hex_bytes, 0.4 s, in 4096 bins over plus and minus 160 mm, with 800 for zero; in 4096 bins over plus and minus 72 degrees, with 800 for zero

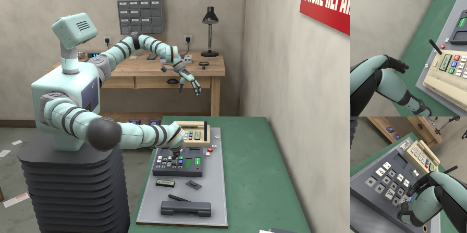R -24 689 1025, -2 100 0, 18 0 98, 8, tips 14 24 91, 15 52 92, 6 38 53. L 48 540 1396, 0 100 0, -86 0 50, 81, tips 13 10 103, 18 -89 104, 3 -90 105. Base. Camera 756, -1 43 90, 100 3 0

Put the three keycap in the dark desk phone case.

81A8388A47FC8017D1FFF8008008008008008008008008007FE802800800800800000800800800800800800800800800800800800
